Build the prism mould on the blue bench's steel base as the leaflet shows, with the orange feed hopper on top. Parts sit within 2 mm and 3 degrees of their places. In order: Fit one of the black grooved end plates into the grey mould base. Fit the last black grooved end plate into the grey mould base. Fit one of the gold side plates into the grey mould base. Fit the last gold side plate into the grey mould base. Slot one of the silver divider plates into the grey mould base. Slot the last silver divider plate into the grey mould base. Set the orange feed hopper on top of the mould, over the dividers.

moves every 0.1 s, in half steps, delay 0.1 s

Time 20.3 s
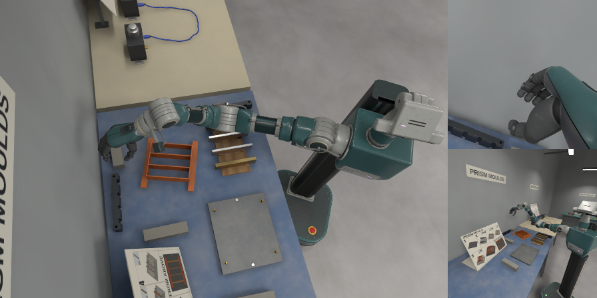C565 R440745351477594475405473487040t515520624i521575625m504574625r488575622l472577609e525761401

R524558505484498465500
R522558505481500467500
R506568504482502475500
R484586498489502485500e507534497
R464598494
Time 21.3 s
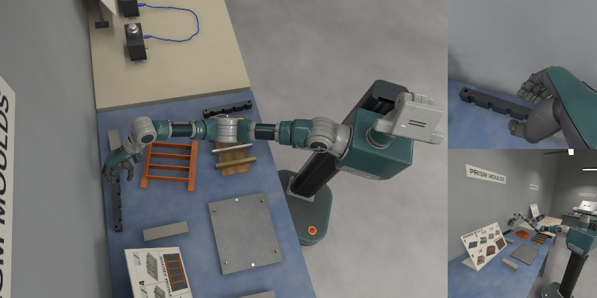C565 R434790349506591460401501487040t515520624i521575625m504574625r488575622l472577609e528776397

R496542500
R501518502
hold
hold
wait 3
R507496501
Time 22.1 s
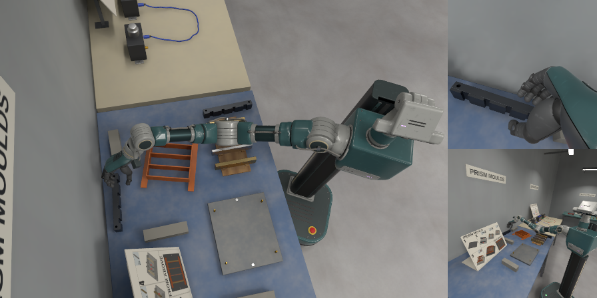C565 R432798348505592460401500487040t515520624i521575625m504574625r488575622l472577609e529779395

R508494503
hold
hold
R504498500
R504498498
R499506487
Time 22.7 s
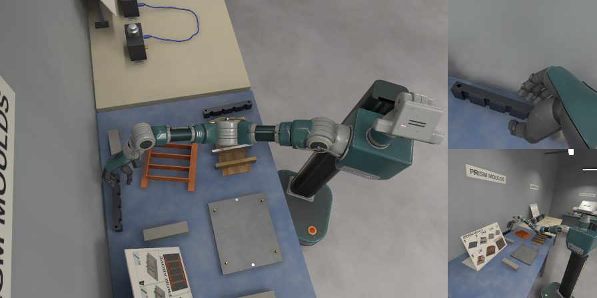C565 R432797349505592460401500488040t515520624i521575625m504574625r488575622l472577609e529779396

R492514473500496500500
R487520462
R483520457500496500500
R485524463500494500500
R489526470
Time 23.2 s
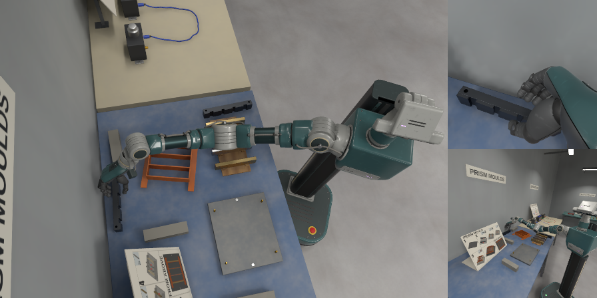C565 R428802339507592460401501484040t515520624i521575625m504574625r488575622l472577609e527776390

R496530482498498501500
R503532492
R504534500
R505534502
R505532502
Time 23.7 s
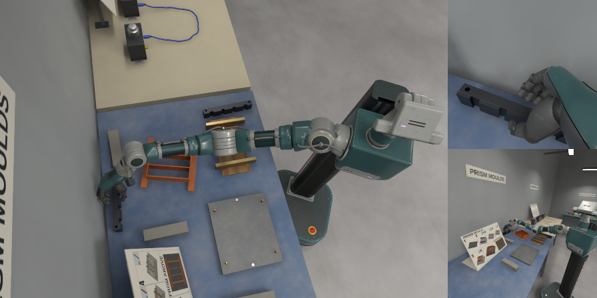C565 R427811336508591460402500482040t515520624i521575625m504574625r488575622l472577609e526775384

R507530501
R505518502
R505506502
hold
Rt500502500i500498500m500499500r500498500l500498500
Rt500505500i500495500m500495500r500495500l500494500
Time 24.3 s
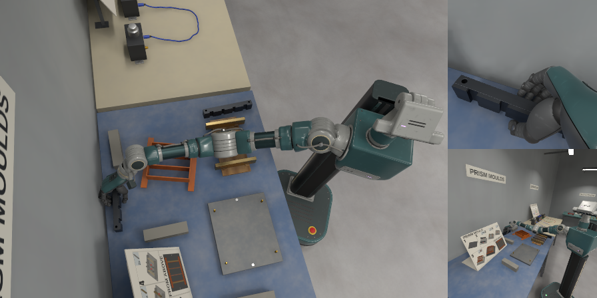C565 R427816336507591460402500482040t515520624i521574625m504574625r488575622l472577609e527777383

Ri500495500r500495500
Rt500504500i500495500m500495500r500495500l500495500
Rt500503500i500495500m500495500r500495500l500495500
Rt500503500i500495500m500495500r500495500l500495500
Rt500503500i500495500m500495500r500495500l500495500
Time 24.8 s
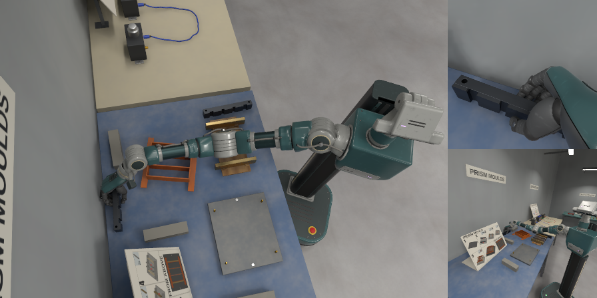C565 R427816336507591460402500482026t515526624i521567625m504567625r488567622l472568609e527777383

Rt500504500i500495500m500495500r500495500l500495500
Rt500501500i500495500m500495500r500495500l500495500
Rt500510498i500495499m500498499r500498499
Rt502523492i499489495m500495497r500496499l501499500
Rt504535486i499483493m500492496r500495498l501498500
hold
R512494497500502500500t504534486i500482493m501490496r501494498
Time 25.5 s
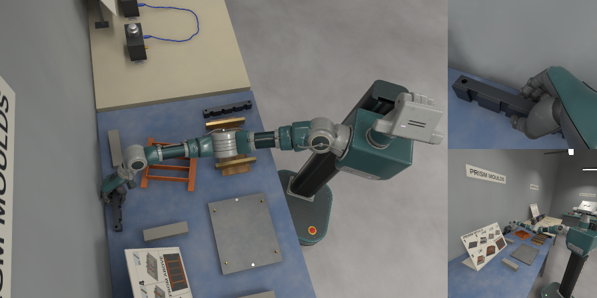C565 R427817336507591460402500482018t515529624i521562625m504563625r487563622l472563609e527777383

R517494488501504497500l500497499
R522494477499510494500t504533486i499481493
R525492467498516490500
R525492463499518487500
R523492463499518487500
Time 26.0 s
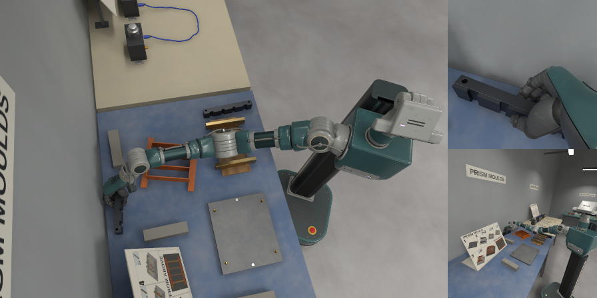C565 R429816333509591460401504488018t515529624i521562625m504562625r488562622l472562609e528779383

R521492464499518487500
R522492466499518487500
R521492464499518487500
R521492464499518487500
R521492469497518488500
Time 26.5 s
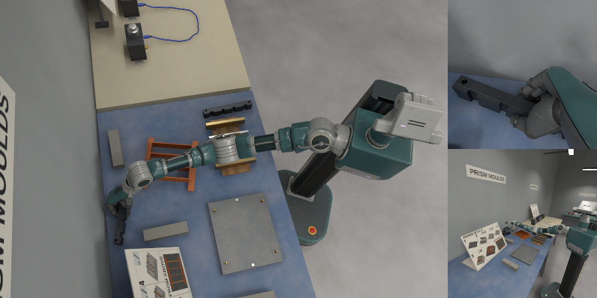C565 R434816323512590459401515504018t515528624i521561625m504562625r488562622l472562609e528780378

R521492473497516488500
R521492479496516486500
R519494485496516486500
R519496494495516485500t505535485i499483494m500491497l501498500
R519498503495516485500
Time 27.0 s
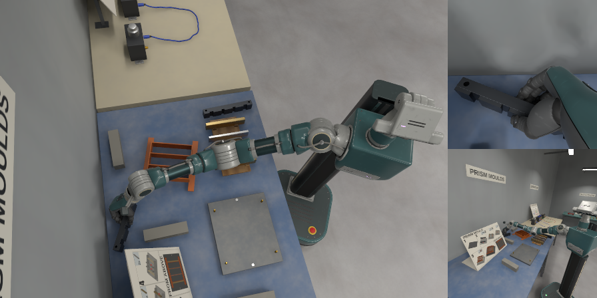C565 R438815317516588455405526517018t514528624i521561625m505562625r488563622l472562609e528779373

R517498510495516485500
R516498512493516485500
R515498515493516485500
R516500517495516485500
R516500517495516485500
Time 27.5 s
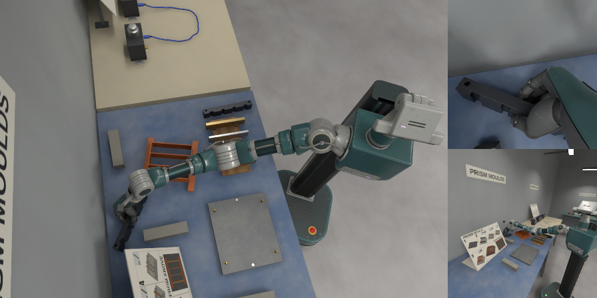C565 R441815317520583448412539528018t515529624i521562625m504563625r488563622l473561609e528780373

R515500515495514485500
R515498515493514485500
R515498515493516485500t505535485i499482493l499498500
R515498515495516485500
R515498513495514485500
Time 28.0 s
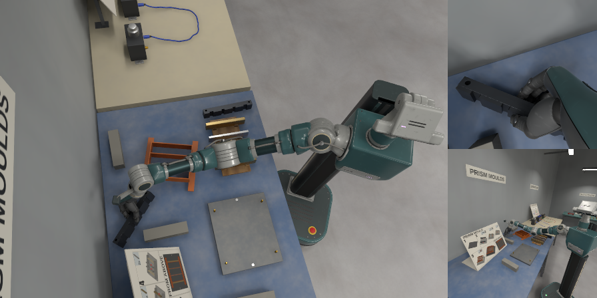C565 R444815321523577441422551536018t515529624i521562626m504563626r488563622l473562609e528780374

R515498513495514485500t505534485m500490496l500497499
R515498515495514485500
R515494515497514488500
R514490511499510492500
R510482507498506495500
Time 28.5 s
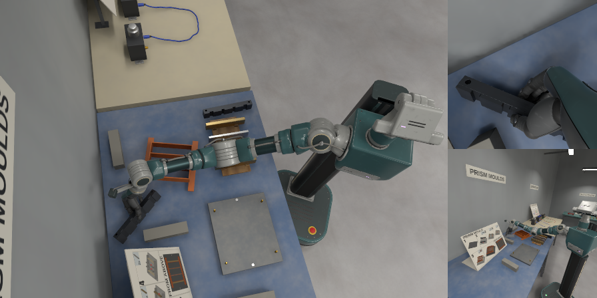C565 R447815323525571435435562543018t515530624i520562626m504563626r488562622l472562609e529781376

R506474504
R503474503
Rt503530487i500476491m501487494
R505478506i500474490r500494498
Re496486502
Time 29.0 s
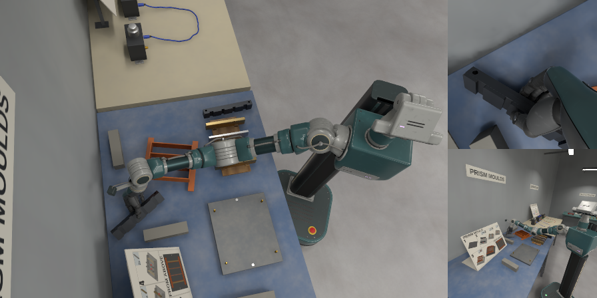C565 R447813324525570433437564544017t518533623i519567626m503564626r488562622l472560609e528781376

hold
Rt500527488l501499500
hold
hold
R506488504
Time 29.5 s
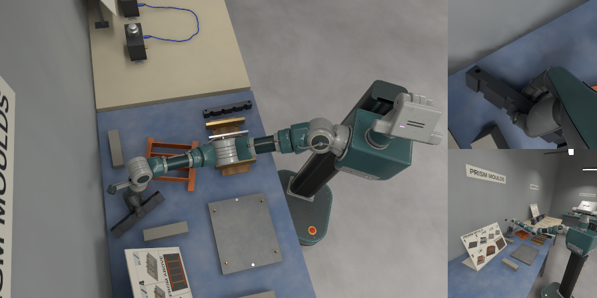C565 R447812324525570433437564544017t518533623i517566626m504564626r487561622l473559609e528780377

R508488503t499527488i503473490l500499500
hold
hold
hold
hold
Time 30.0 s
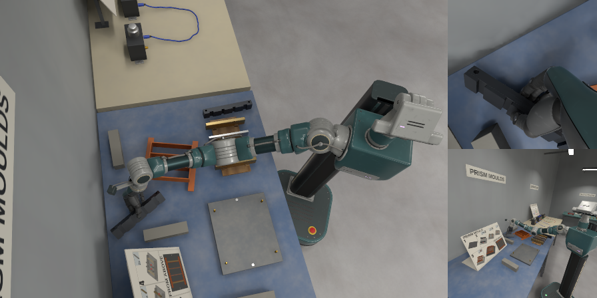C565 R448812324525570433437564544017t517533623i518566626m504564626r487561622l472559609e528780377

R506482504t498527488m501486493l500499500e496480495
R506472504e497470497
R504462505e496462495
R505456506e495456494
R504446505e495448494
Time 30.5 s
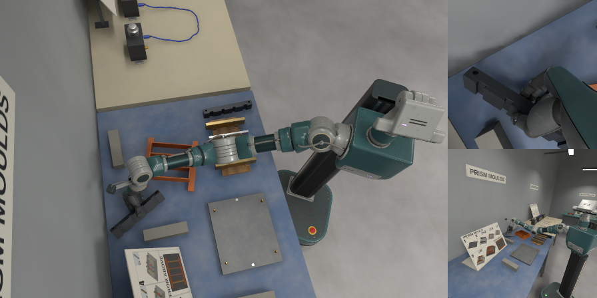C565 R448809323525570433437564544017t516532624i519566626m504564626r487561622l472559609e528777377

R504438505e495444494
R507442506t497528488i501474490e495446494
R507446506e497448493
R506448504e497446493
R505446502e495444494
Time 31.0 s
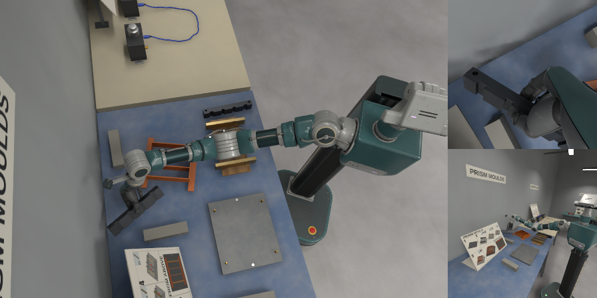C565 R448796324525570433437564544017t515532624i517565626m504564626r487561622l472559609e528766377

R506448504e495446494
R505448506e497448493
R505450506e497448493
R506448504e495446494
R506450504e495448494
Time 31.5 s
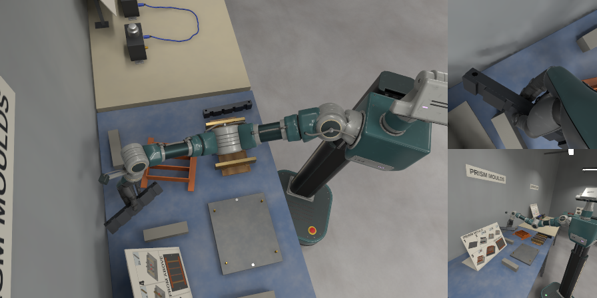C565 R447785324525570433437564544018t515532624i517565626m504564626r487561622l472559609e528754377

R506450504e497450493
R507452506e497450493
R507448506e497446493
R507448506i503474490l499499499e497444493
R506444504e495442494
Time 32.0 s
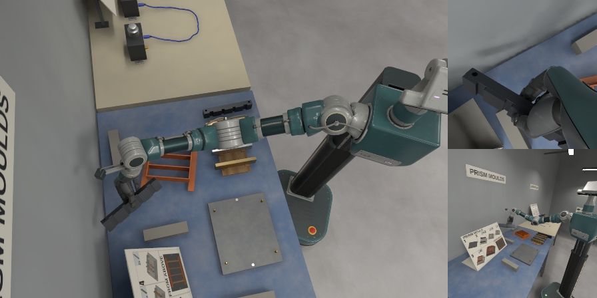C565 R447774324525570433437564544018t515532624i517565626m504564626r487562622l472559609e528744377

R506448504i500476490m500487494l500498500e495446494
R506450504i495483493m500488495r501495498l501496499e495448494
R507452506t503532486i496486494m500490495e497450493
R507450506t504532487i498482493e497448493
R507448506e496446491
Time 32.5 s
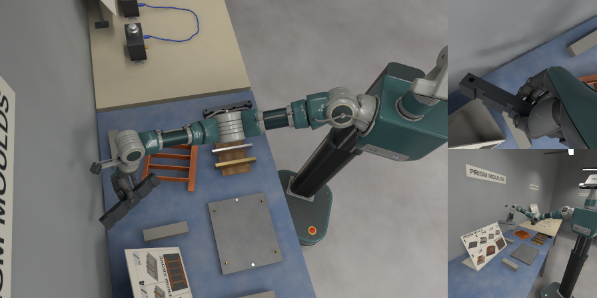C565 R447763324525570433437564544018t511530624i522564626m503563625r487562622l470560609e528733377

R507448506t504530488i498479492m502488495l503496499e496446491
R506450504e497446493
R508458503e497450493
R507468506e497456493
R507478506e499470492
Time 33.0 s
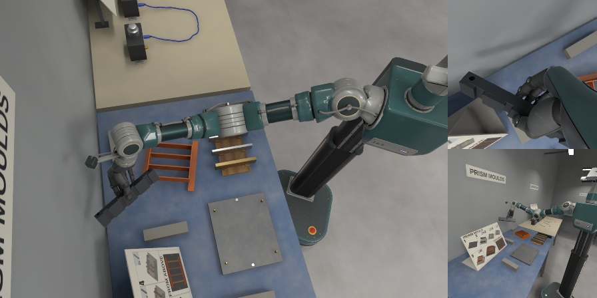C565 R447753323525570433437564544018t512530624i524564626m504563625r487562622l471560609e528722377

Rt505531487m500488495l502497499e497482493
hold
hold
hold
hold
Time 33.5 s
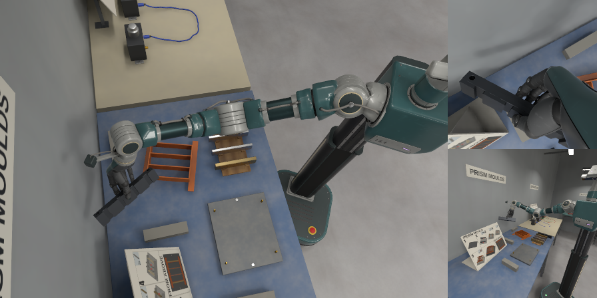C565 R447752324525570433437564544018t513530624i524564626m503563625r487562622l472560609e528720377

R521496502500496500500
R531504497500490500500t506531487l502497499
R550516489500482500500
R561522486499476503500
R579534480499468503500
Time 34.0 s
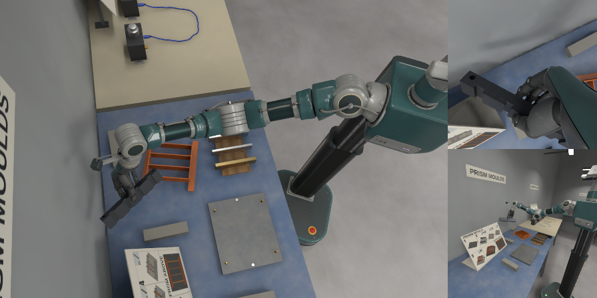C565 R452754322529570435434564539018t514530624i524564626m503563625r487562622l472560609e530724379

R586540477499464503500t506531487i496478491r500496499l502498500
R591542474499462503500
R593544473499460503500
R593544473499460503500
R591544474499460503500t507530488i500476491r501495498l500498499
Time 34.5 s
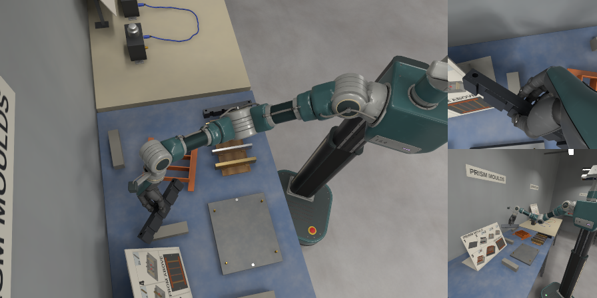C565 R475767316546571447423562516018t514531624i520565626m503563625r487562622l473560609e539739384

R591546474499460503500
R593546473499462503500
R592546472499462503500t505530487i497477491r500496499l499499500
R591546472499462503500e524522505
R587550474498462501500e523520503
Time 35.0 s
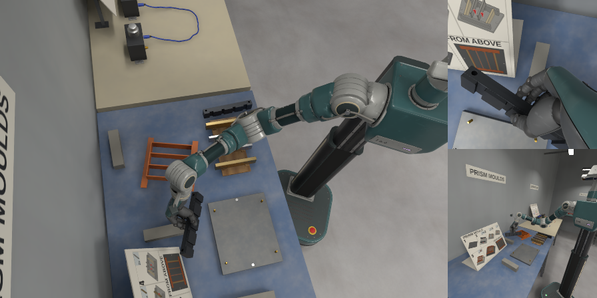C565 R500782308560572466421559487018t516531624i524564626m504563625r487562622l473559609e549749387

R582552477498466501500e523518498
R561556484498476501500
R538558492500484500500
R516550497
R506532499500498500500
